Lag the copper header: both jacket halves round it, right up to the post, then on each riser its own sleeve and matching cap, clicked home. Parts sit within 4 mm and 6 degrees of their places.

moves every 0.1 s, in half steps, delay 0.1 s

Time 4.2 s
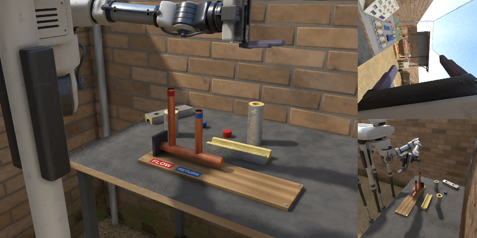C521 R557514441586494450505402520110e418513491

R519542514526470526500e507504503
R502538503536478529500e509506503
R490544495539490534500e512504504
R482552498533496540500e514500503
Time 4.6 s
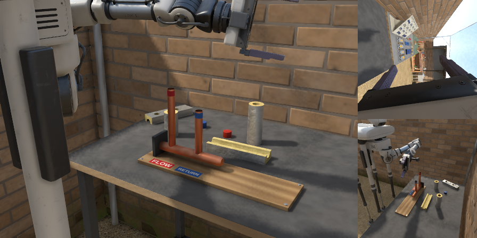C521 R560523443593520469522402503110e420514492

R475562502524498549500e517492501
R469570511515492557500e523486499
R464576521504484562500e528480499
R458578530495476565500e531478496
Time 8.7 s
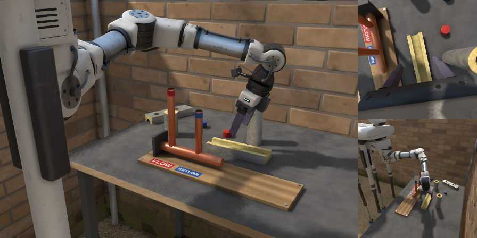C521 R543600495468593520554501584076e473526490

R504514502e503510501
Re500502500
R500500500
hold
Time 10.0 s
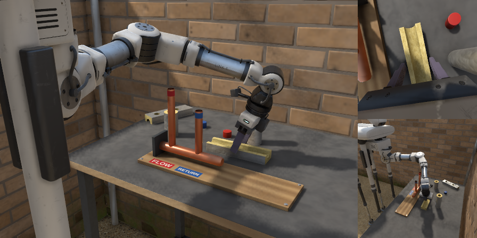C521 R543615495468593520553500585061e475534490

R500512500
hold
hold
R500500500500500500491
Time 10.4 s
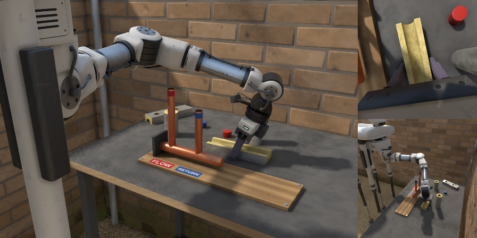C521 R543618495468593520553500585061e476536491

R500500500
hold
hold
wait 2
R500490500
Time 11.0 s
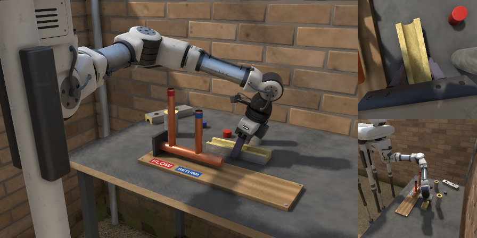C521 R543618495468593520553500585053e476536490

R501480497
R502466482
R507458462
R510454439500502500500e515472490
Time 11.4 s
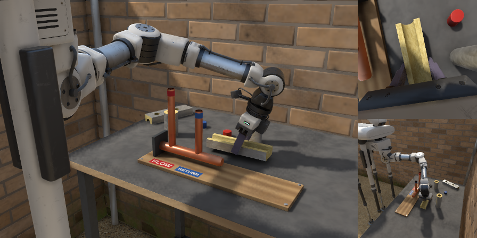C521 R544613493468593520553500585053e475535490

R514456422e522470486
R514462412
R514468408498502501500
R514476405
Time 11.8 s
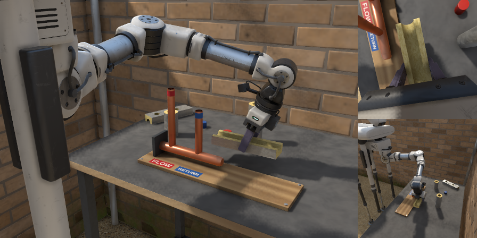C521 R546605476469593520554500584053e479529488

R515486402500502500500e543494474
R516506404500502500500e546502472
R514524412e546512472
R511542436
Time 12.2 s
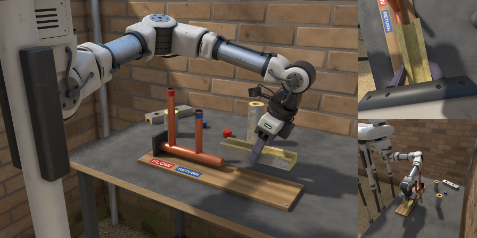C521 R550603456469593521556500583053e487528483

R505550461500502500500
R502544482
R500530493
hold
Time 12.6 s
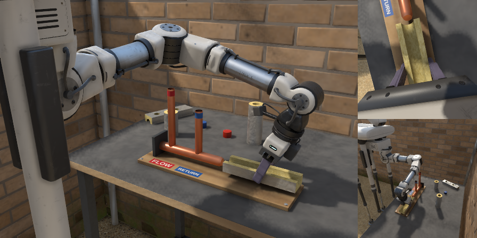C521 R551613448469593522556500583053e493534480

R500504500
hold
R500500500
hold
R497504502
R492508505
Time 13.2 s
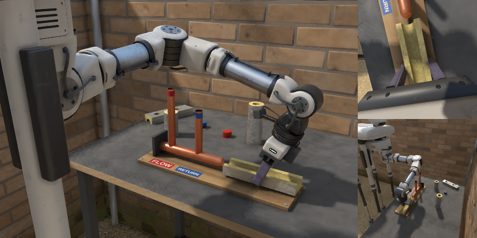C521 R551614448469593521556500583053e493535480

R488510510
R484508513
R483504514
R484502513e485492510
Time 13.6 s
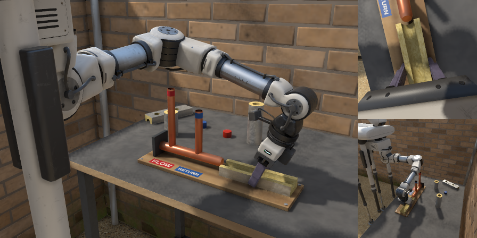C521 R548616451469593521556500583053e491536481

R487500509
R490500507
R493500504
hold
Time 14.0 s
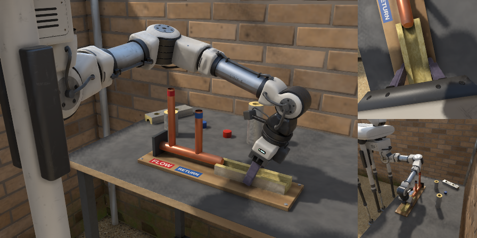C521 R545616452469593521556500583053e489535483

hold
hold
R500500500500500500509
hold
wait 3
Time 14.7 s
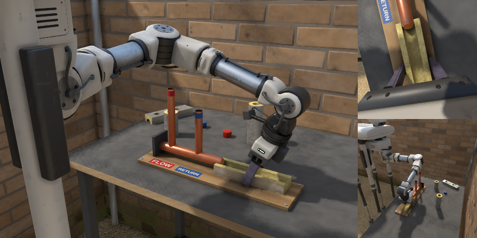C521 R545616452469593521557500582062e488534483

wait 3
R507500496
R517500489501500502500
R531500478
R546500468502500503500
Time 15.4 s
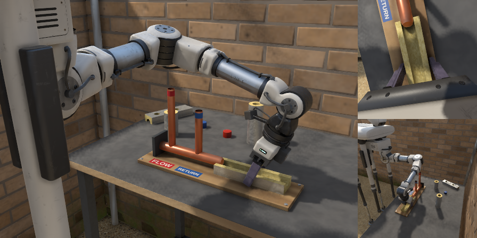C521 R547616451469592522557500582062e490535482

R561498458503500505500e567506445
R570498454504500507500
R567498456503500505500
R556498461502500503500
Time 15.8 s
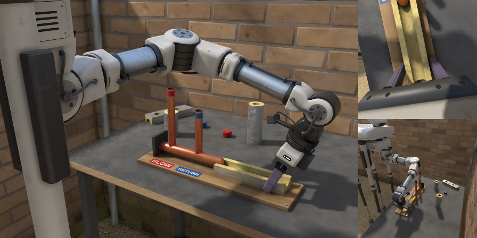C521 R559615443465591524556500583062e503537472

R537500473
R523500485501500502500
R510500493
hold
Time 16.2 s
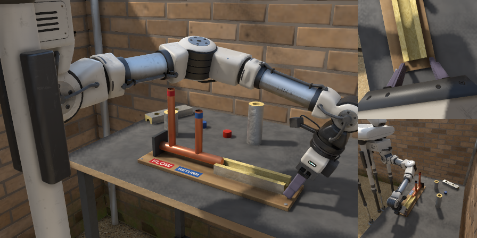C521 R568615437463590524556500583062e511540463

hold
hold
R501500502500500500472
hold
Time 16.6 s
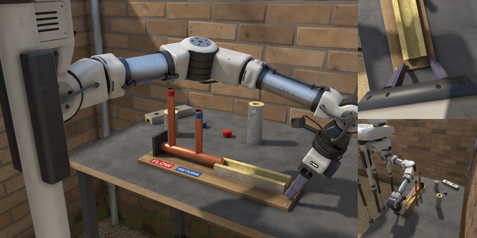C521 R568615437463590525556500583062e511540462

R500500500
hold
hold
hold
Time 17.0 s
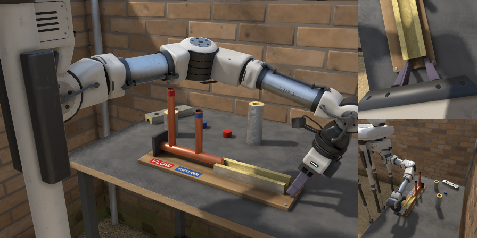C521 R568615437463590525556501583034e511540462

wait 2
R493500504
R485500510
R478500517
R469500522
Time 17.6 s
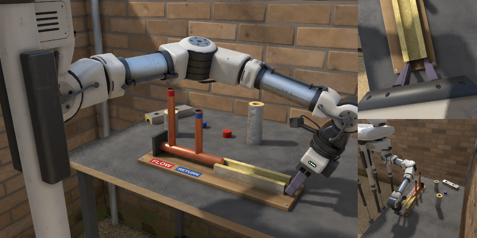C521 R567615438463590525556500583034e510540464

R454500532
R439500542502500499500e448482553
R429500549e442476554
R426500551
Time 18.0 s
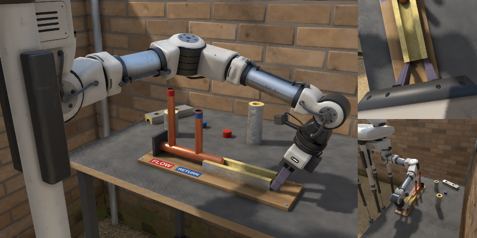C521 R558615444464590525556500583034e502538472

R424500552
R424500552
R423500550e429480544
R426500551e431480538
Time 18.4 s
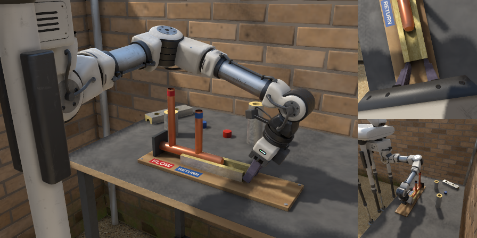C521 R543615454464590525557500582034e489535483

R436500544e439482530
R451502534
R465500523
R478500514
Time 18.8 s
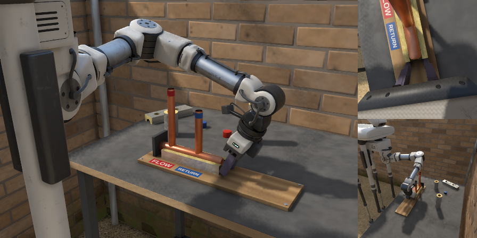C521 R530615463464590525556500583034e476532490

R490500507
hold
hold
hold
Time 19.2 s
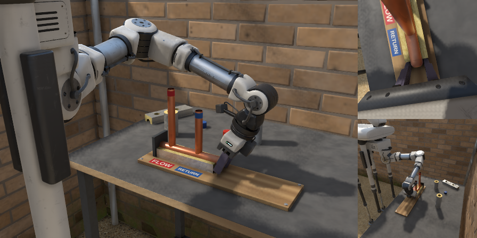C521 R527615465464590525556500583034e473531491

R505494497
R513484494
R526468485
R535452484499496498500
R538434499497486495500e505470492
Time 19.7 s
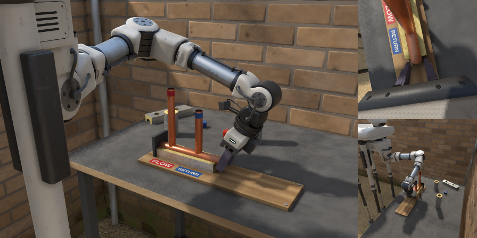C521 R530612463463590525556500583034e475530490

R536420522493476490500e487466499
R532414539492472488500e473462503
R528414544494472487500
R527414549496472486500
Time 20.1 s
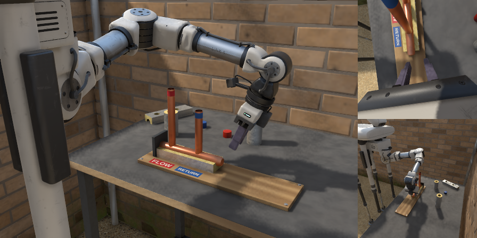C521 R537596466466593516544500590034e474524489

R526418550496472486500
R522428545495474489500e486472497
R520440537497480492500
R513458527500486493500
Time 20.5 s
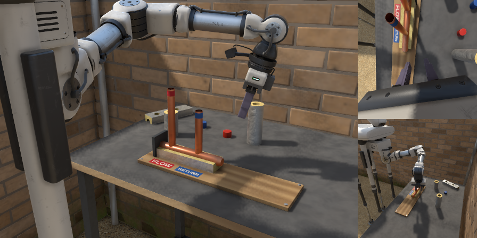C521 R542579476473596507525501597034e469518489

R506474517499492496500
R503488508501496497500
hold
hold
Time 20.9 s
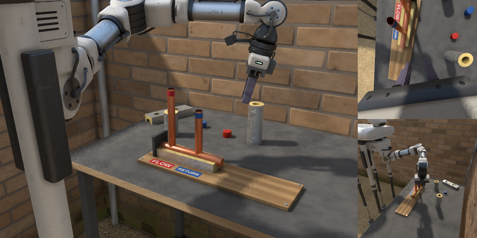C521 R544572480476597504518500598034e468515489

hold
B500500501
B502504509
B505512523
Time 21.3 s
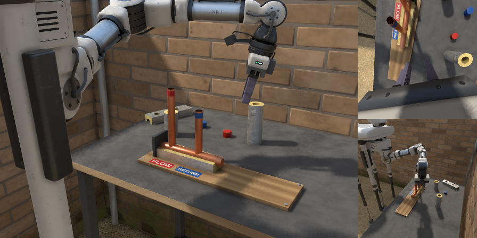C521 R544572481476597505518500598034e468515489

R498500504 B509521539
B512528553
B514533563
B515536568
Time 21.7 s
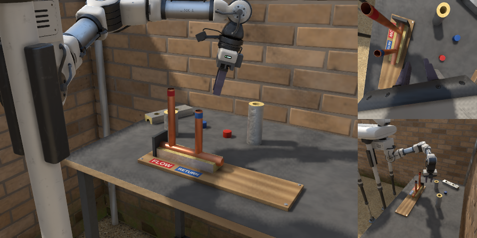C521 R522572506475597502505500600034e450515501

B515536568
B514534564
B512529556
B509523544
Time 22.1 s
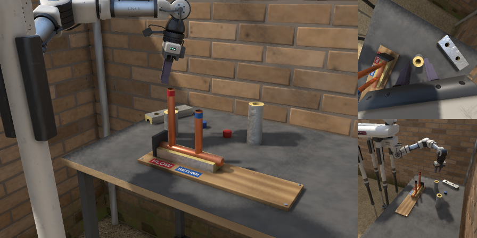C521 R482572539476597497486500599034e412515521

B506514528
B503506512
hold
hold
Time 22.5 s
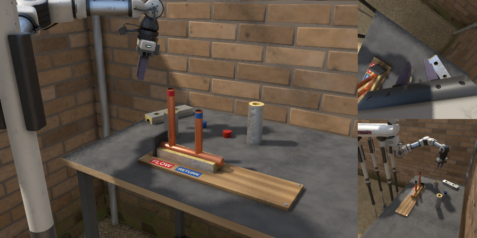C521 R466572549476597495479500598034e392515527

hold
hold
hold
hold
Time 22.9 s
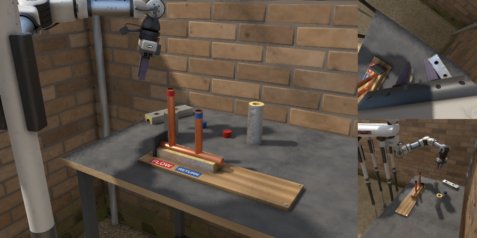C521 R467572548476597495479500598034e393515527

R503506505501498497540
R507514514501494497540
R513528527501488494540
R520542537502482489540
R524558551505478485539
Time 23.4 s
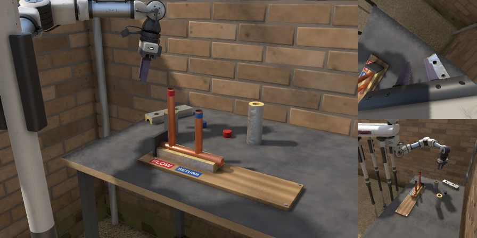C521 R468575551478597495475500597036e394518528

R528568558506474484500e512540511
R530574561506472484500e513540508
R528574558509472485500
R523568550508474487500
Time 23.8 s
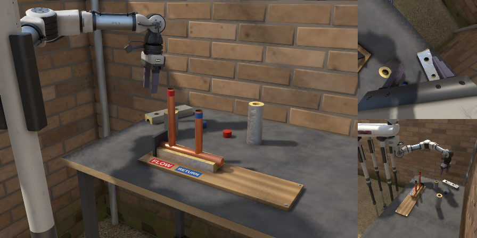C521 R474589563490599495458500591075e396526530

R518558536507480488500
R511542521506486491500
R505528511504492495500
R502512503502496496500
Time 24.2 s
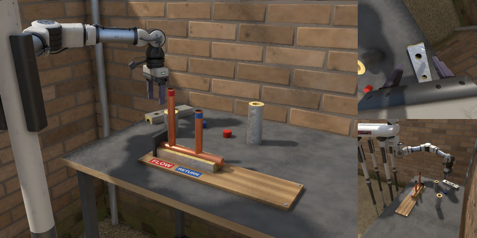C521 R477601571498600499445500583075e397534531

hold
hold
hold
hold
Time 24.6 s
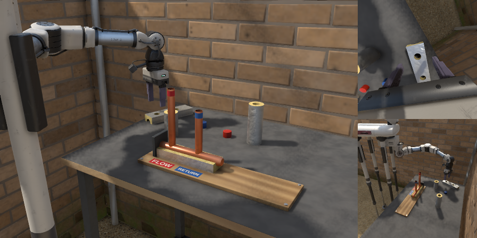C521 R478603571500600500443500582075e396535531

R500508500500500500485
R500520500
R501538502e506512501
R501550502
R500556500
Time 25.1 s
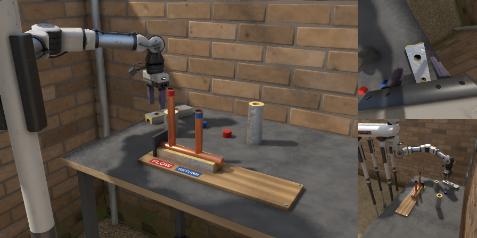C521 R478607571500600500443500582060e397537531

R499554498
R500540500
R500526500
R500512500
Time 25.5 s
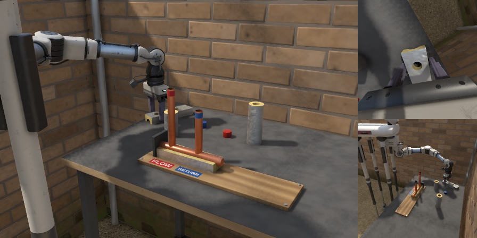C521 R478618571500600500443500582060e398543532

hold
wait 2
R500500500500500500491
hold
hold
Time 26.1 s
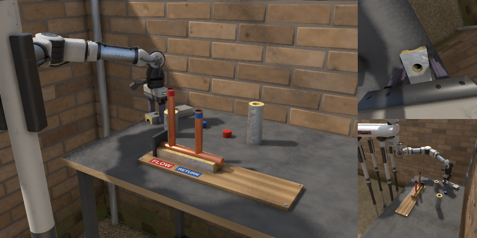C521 R478619571500600500443500582060e398544532

hold
hold
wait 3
R500490500
R500476500
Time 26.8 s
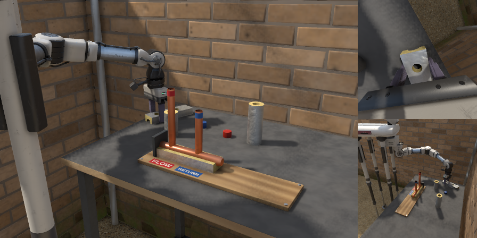C521 R478619571500600500443500582052e398544532

R500456493500508500500e494470499
R504440483500518500500e494462499
R506426465500528500500e489456498
R509420449500532500500e488452496
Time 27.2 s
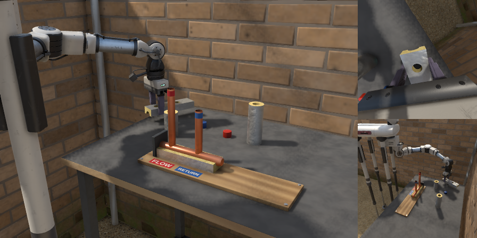C521 R478609569500600500450500587052e397539532

R511420436500534500500
R511424429500534500500
R512430423498534501500
R513434420498534501500e497460492
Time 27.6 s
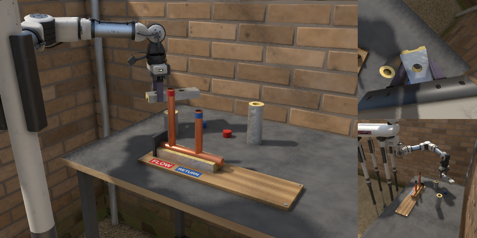C521 R480593555500600501473499596052e393529530

R514436419500534500500
R514438419500534500500
R515442416500534500500
R515444414498534501500e512470492
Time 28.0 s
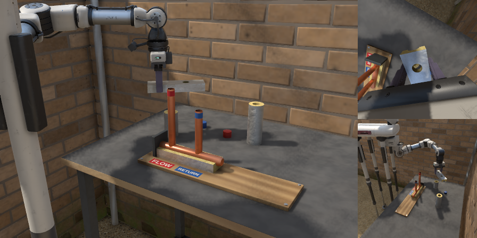C521 R483579538499600501498499600052e393522529

R514446412498534501500e515466490
R514448412500534500500e518470491
R515452409500534500500e523476492
R517454408498534501500e526478493
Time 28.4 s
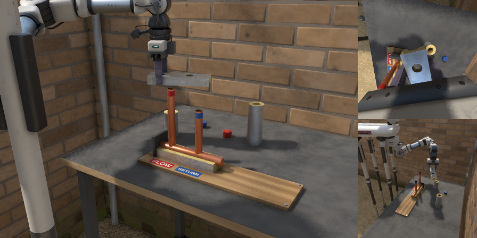C521 R487568519500600501523499597052e396515527

R515460406498534501500e531480492
R515466406500534500500e535482492
R515480416500530500500e536490493
R513496432499524498500e533496495
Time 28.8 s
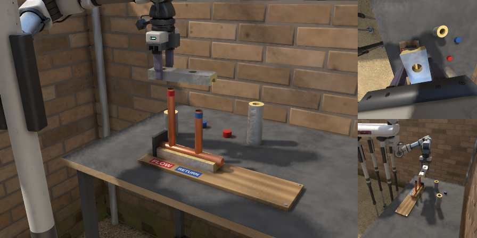C521 R490560499499600501546499589052e402511525

R508510454497518499500
R504514476498512501500
R502510492
R501504497
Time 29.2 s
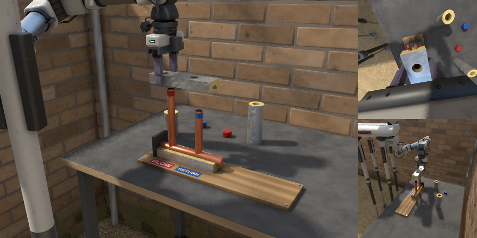C521 R491562491499600500557500583052e408511525

hold
hold
R505504497
R511508491499500498500
R515512483
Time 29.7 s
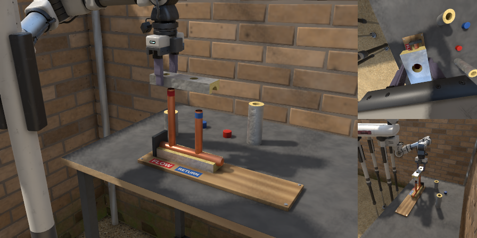C521 R492562491499600500556500583052e408511525

R515514483
R511516488
R504518495
R500518500
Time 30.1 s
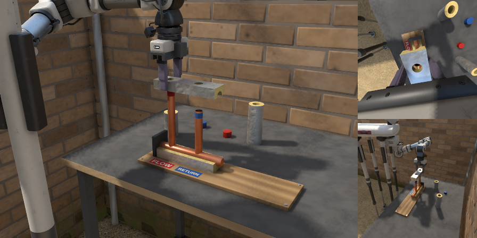C521 R495565487500600500556500583052e412512525

R498518501
R500518500
R500520500e500502500
R500518500
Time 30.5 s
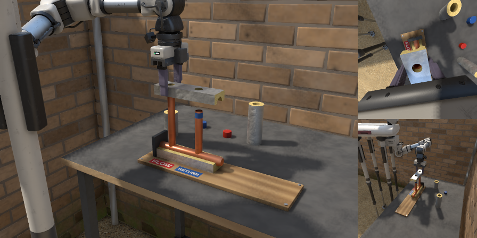C521 R494569487500600500556500583052e412514525

R500514500
hold
hold
hold
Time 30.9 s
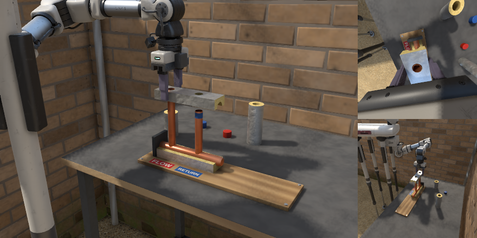C521 R495572487500600500556500583052e412515525

R500506500
R500514500
R500524500
R501530502
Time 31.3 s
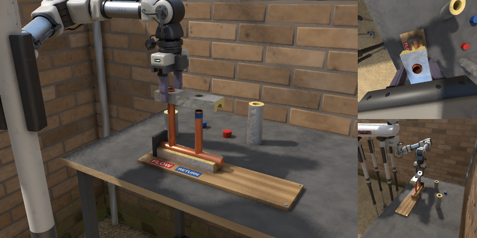C521 R495573487500600500556500583052e412516526

R500528500
R498524501
R500520500
R500516500
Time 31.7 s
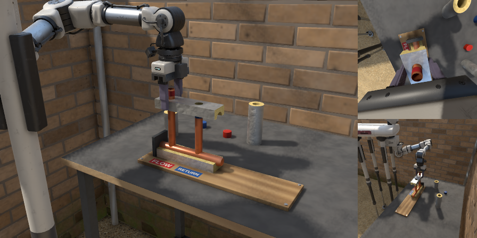C521 R494579487500600500556500583052e413518527

R500510500
hold
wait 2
R501500502500502500509
hold
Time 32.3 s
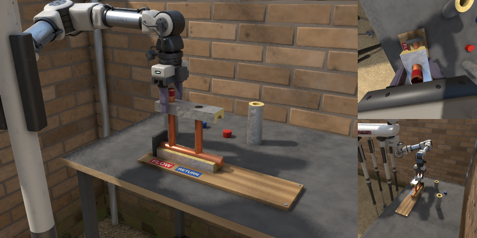C521 R494581487500600500556500583052e413520527

R500500500
hold
hold
hold
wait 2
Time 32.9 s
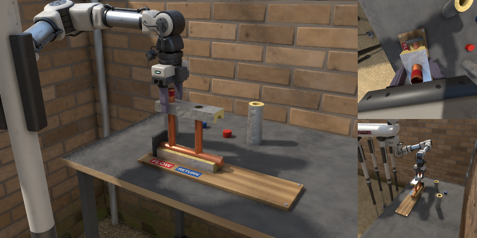C521 R495581487500600500557500582052e413520527

hold
hold
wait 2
R500494500
R500486500e499486496
